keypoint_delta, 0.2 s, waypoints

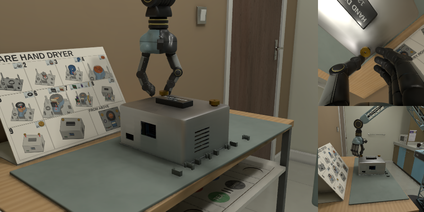R -3 188 1026, -1 100 2, -100 -1 -1, 26, tips 0 -29 178, 30 20 178, 0 20 178, -30 20 178. Camera 339, 0 24 97, 100 1 0

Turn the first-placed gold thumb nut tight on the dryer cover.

R499500499505501500496501501t500496500i500500500m500501500r500500500
